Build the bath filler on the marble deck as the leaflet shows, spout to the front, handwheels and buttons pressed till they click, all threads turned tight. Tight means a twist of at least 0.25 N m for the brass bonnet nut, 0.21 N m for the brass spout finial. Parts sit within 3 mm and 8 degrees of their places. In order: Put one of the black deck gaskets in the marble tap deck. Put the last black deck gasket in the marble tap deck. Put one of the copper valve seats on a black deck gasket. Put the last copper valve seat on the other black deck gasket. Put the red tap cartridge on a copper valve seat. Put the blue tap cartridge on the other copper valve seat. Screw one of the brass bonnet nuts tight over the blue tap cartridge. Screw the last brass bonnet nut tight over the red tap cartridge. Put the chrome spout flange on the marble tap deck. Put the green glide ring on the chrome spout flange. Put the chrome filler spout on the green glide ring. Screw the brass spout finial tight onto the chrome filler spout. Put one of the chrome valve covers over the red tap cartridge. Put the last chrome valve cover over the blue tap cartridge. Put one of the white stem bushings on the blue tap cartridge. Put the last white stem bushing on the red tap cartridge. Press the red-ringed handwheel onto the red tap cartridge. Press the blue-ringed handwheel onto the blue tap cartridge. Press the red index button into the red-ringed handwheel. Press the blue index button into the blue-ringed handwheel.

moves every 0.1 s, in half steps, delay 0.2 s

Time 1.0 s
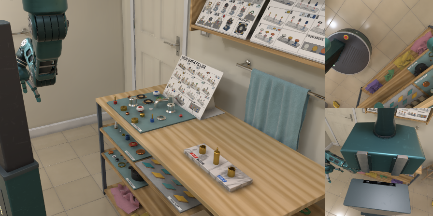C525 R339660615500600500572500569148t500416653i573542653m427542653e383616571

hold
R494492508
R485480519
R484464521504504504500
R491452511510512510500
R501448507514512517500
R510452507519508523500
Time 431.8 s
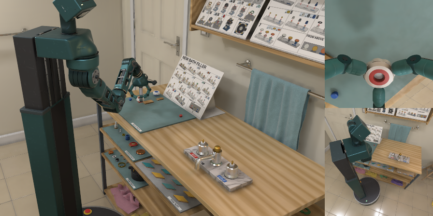C525 R472699706500600501422500438039t500472637i524514636m476514637e440680642

R535460470500510500500t500508496i490494495m509495495
R525478479i489493494m510494495
R510494490497502500500t500509495i488493493m511494494
R503498497
Rt500510494i487492492m512493493
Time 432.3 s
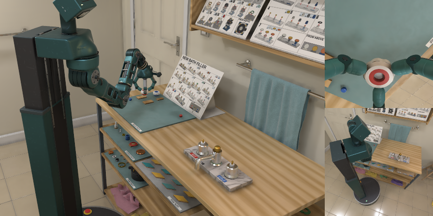C525 R479686700500600500418500443039t500472637i524514637m476514637e446674645

hold
Rt500511493i486491491m513492492
B500500494
Rt500512493i484490490m515491491 B500500484
B500500470
Rt500513492i483489489m516491490 B500500458
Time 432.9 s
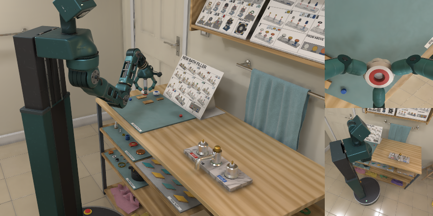C525 R480686699500600500417500444039t500472637i524514637m476514637e446674645

R503500497 B500500447
R503500497501502501500t500514491i482489488m517490489 B500500439
Rt500515491i481488487m518489488 B500500431
B500500425
Rt500516490i480488486m519489487 B500500420
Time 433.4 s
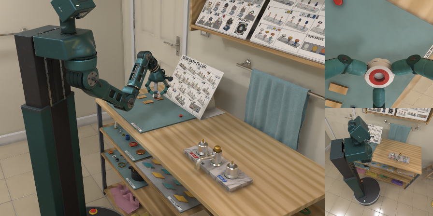C525 R498687684500600500409500460039t500472637i524514637m476514637e455674637

R500498497 B500500418
Rt500517489i479487485m520488486 B500500418
Ri478487484m521488486 B500500420
B500500423
R499500501499500499500t500518488i477486483m522487484 B500500429
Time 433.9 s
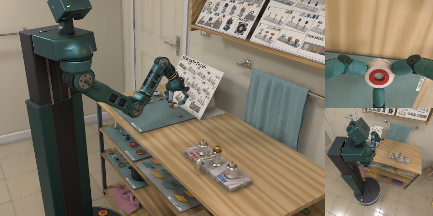C525 R521686652499600500401499487039t500472637i524514637m476514637e467674620

B500500436
Rt500519487i476485482m523486483 B500500445
Rt500520487i476485481 B500500455
R499498501i475485481m524486482 B500500467
Rt500521486i475484480m525485481 B500500479
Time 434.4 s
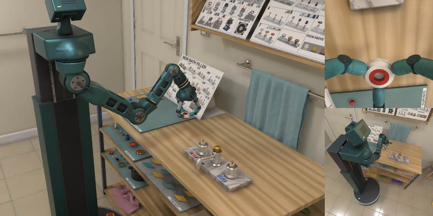C525 R533687623500600500401500511039t500472637i524514637m476514637e472674604

R500498503t500521485i474484479 B500500491
R500500503i474484479m526485480
R500500503i474484479
Rt500522485i474484479
Ri474484479
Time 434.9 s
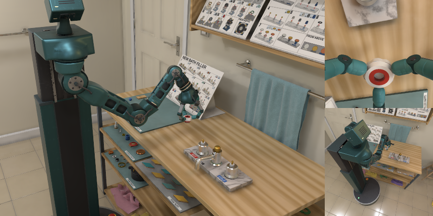C525 R534686616500600500401500516039t500473637i524514637m476514637e473674599

Ri474484479
Ri474484479
Ri474484479
Ri474483479
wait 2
R506500489500502500500
R516500474500506500500
R529498453500512500500
R541498436501516499500
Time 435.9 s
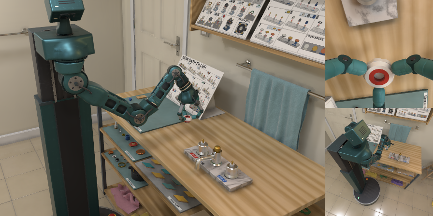C525 R535687616500600500401500516039t500473637i524514637m476514637e474674599

R549498423501516499500t500522484i474483478
R550500419500518500500i474483479
R547500425500518500500i474483479
R540500434500514500500i474483479
R527504455500510500500i474483479
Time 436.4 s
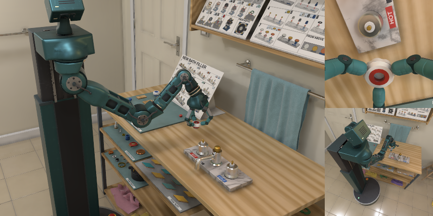C525 R545686600500600500404500529039t500473637i524514637m476514637e479671591

R515506475i474483479
R506506492499502499500i474483479
Ri474483479
Ri474483479
Ri474483479
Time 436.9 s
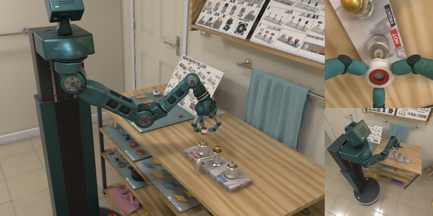C525 R552688589500600500407499537039t500473637i524514637m476514637e483668585

R500500500i474483479
R500512500i474483479
R499526501i474483479
R497534500i474483479
R500532500i474483479
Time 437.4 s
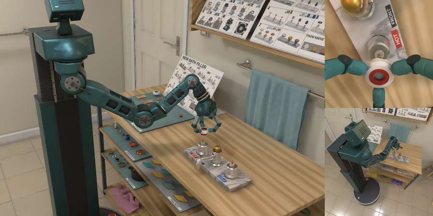C525 R552689589500600500407500537039t500473637i524514637m476514637e482669585

R500526500i474483479
R500518500i474483479
R500508500i474483479
Ri474483479
Ri474483479
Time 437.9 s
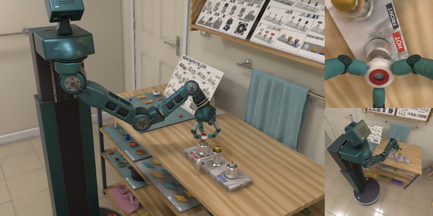C525 R552696590500600500407500537039t500473637i524514637m476514637e480672585

Ri474483479
R499502499i474483479
R500508500i474483479
R500516500i474483479
R499520501i474483479m526485481
R499522501i474483479
R499526501i474483479
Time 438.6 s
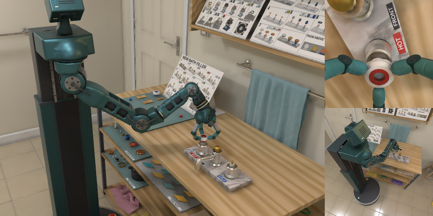C525 R552698590500600500407500537039t500473637i524514637m476514637e479673585

R500530500i474483479
R500532500t500521486m526485478
R499528501
R499520501
R499508501
R499500501
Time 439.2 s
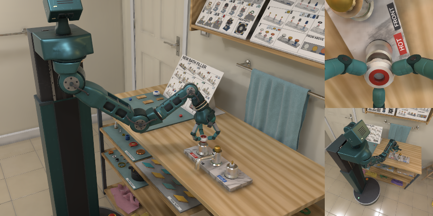C525 R552699589502600500407502537039t500473637i525514636m476514636e478674584

R499494501
R499492501
hold
hold
R499496501t500511494i485491491m515491491
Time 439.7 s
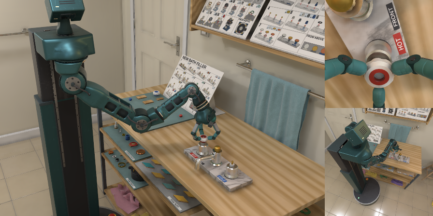C525 R552698589500600500407500537039t500473637i524514637m476514637e479674585

R499498501t500500499i499500500m501500500
Rt500499500i501500500m499500500
Rt500498500i502501500m498501500
R500500500t500497500i502501500m497502500
Rt500496500i503502500m497502500
Rt500496500i503502500m497502500
hold
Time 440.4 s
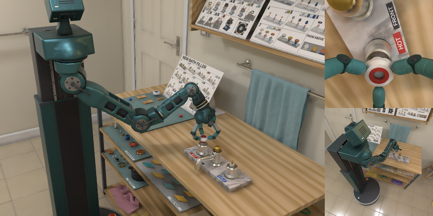C525 R552698590500600500407500537042t500471637i526515637m475515637e479673585

R499498499t500499500
R500486500
R503472497
R514456486500498500500
R529452472500496500500
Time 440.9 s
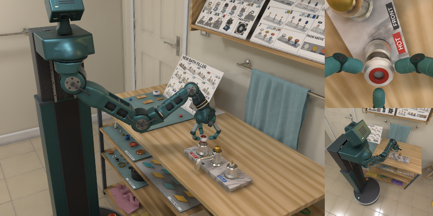C525 R552697590500600500407500537049t500467637i529516637m472516637e479673585

R546466459500494500500
R552486453500494500500
R539498463
R523500478501498499500
R510500490
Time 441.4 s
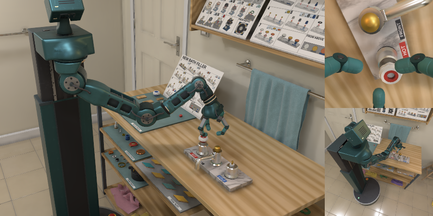C525 R560689582500600500406500533049t500467637i529517637m472516637e486663581

hold
hold
hold
hold
B494500500
B485500500
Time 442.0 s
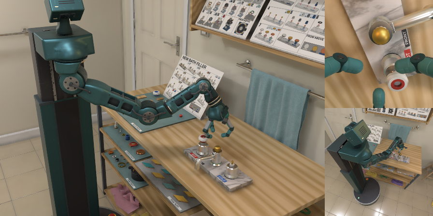C525 R563689579500600500405500532049t500467637i529517637m472516637e488661579

B473500500
B462500499
B452500499
B444500499
B438500499
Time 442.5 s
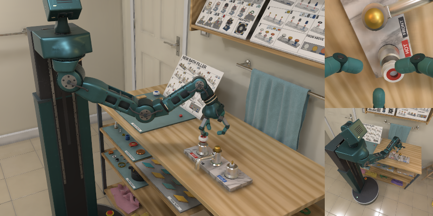C525 R558689587500600501405500532049t500467637i529517637m472516637e483661587

B433500498
B430500498
B429500499
B430500499
B434500499
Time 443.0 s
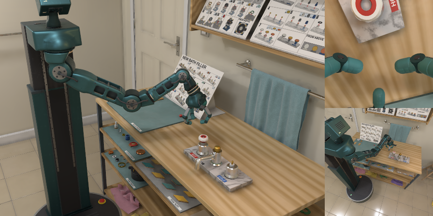C525 R541689614500600501406500533049t500467637i529517637m472516637e466661614

B439500499
B447500499
B455500499
B465500499
B476500499
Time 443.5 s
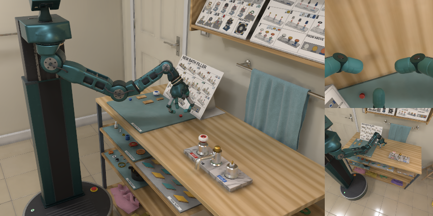C525 R523688642500600500406500533049t500467637i529517637m472516637e448661642

B487500500
B496500503
B500500512
B501500524
R500500503 B500500536
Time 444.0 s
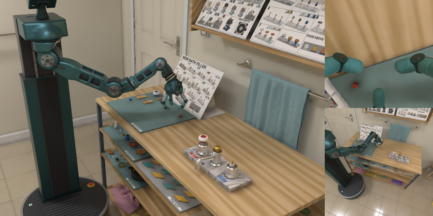C525 R518689651500600500406500533049t500467637i529517637m472516637e442661651

R498498507 B500500547
B500500557
B500500565
R500500500 B500500571
B500500576
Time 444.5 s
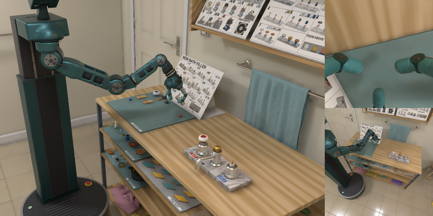C525 R518689673500600501402500520049t500467637i529517637m472516637e443661663

B500500581
R499500501 B500500582
B500500583
R500500500500498500500 B500500581
B500500577
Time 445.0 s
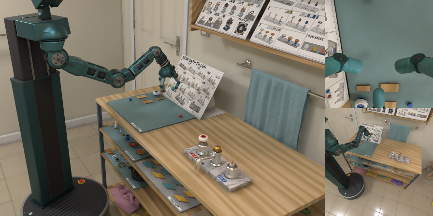C525 R508689716500600500400500493049t500467637i529517637m472516637e439661686

R500500500500500500500 B500500571
B500500565
B500500556
R500498497 B500500547
B500500536
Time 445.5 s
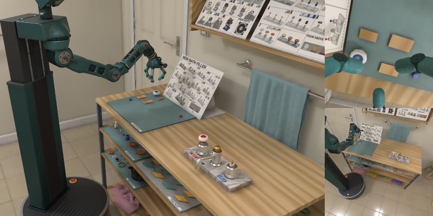C525 R488689755500600500406500466049t500467637i529517637m472516637e430661708

R503500497 B500500524
B500500511
R503500497
hold
R500500497
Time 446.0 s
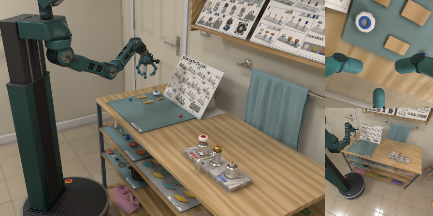C525 R477689769500600500411500455049t500467637i529517637m472516637e424661716

hold
hold
R513508499
R527518496500498500500
R548532496500496500500
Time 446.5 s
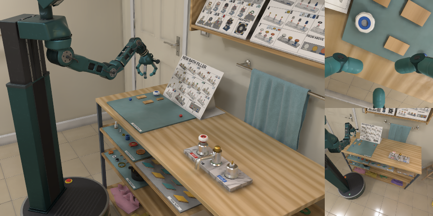C525 R477689769500600500410500455049t500467637i529517637m472516637e424661715

R564544494500496500500
R567552495500496500500
R558552494501496499500
R535542497
R514528500
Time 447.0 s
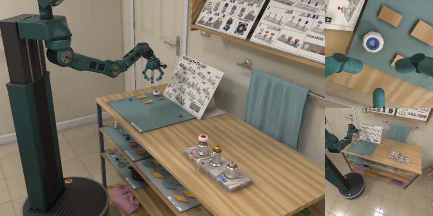C525 R489698768499600499412499453049t500467637i529517637m472516637e430656713

R501514501
hold
hold
R500500500
R500504500
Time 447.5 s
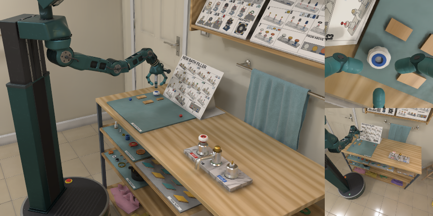C525 R494704767500600500412500452049t500467637i529517637m472516637e432655712

R500518500
R500536500
R500548500
R500552500
R500542500
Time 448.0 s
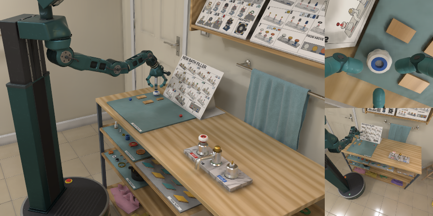C525 R494709767500600500412500452049t500467637i529517637m472516637e432655712

R500526500
R500510500
R500504500
hold
Rt500503499i497499499m502499499
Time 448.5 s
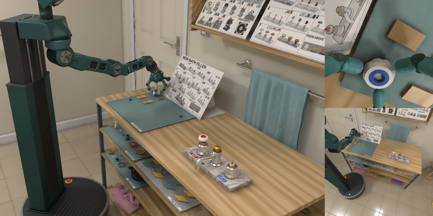C525 R494717767500600500412500452049t500467637i529517637m472516637e432656712

Rt500509499i493496499m507496499
Rt500502500i498499500m502499500
Rt500504497i493496496m507496496
Rt500500498i497498497m503498497
Rt500504499i494497498m505497498
hold
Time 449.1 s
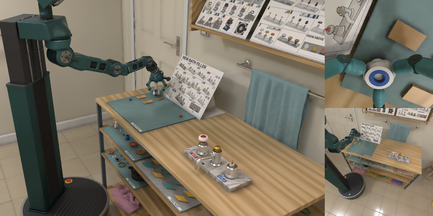C525 R494717767500600500412500452040t500472635i525514636m476514636e432655712

hold
Rt500504499
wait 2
R500490500
R500476500
R500450500
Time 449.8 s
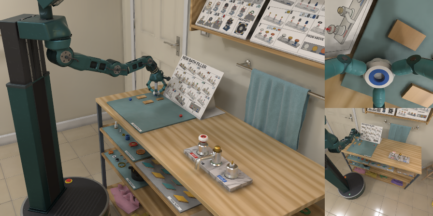C525 R494717767500600500412500452039t500472636i524514636m476514636e432655712

R500430500t500505497i494496496m505497497
R500416500
R500410500t500506497i493495496m507496497
R499414499i492495495m507495496
R499424499
